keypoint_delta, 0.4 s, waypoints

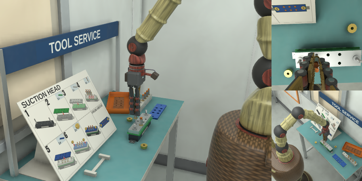R 13 492 1123, 1 100 0, 34 0 94, 8. Base. Camera 605, 1 34 94, 100 -3 0

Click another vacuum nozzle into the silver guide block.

R500510499502501509497501493 B500500500
